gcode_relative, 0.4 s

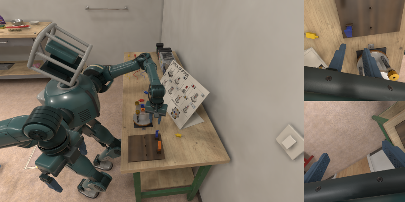R 317 -361 333, 0 0 -100, 0 100 0, 110. L 468 67 145, -1 0 -100, -100 -5 1, 35. Base. Camera 606 -522 820, -20 73 -66, 96 29 3

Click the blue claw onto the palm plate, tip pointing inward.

T2 G91 G1 X16.1 Y-13.4 Z-13.2 A0.1 B0.1 C17.1 S34.9
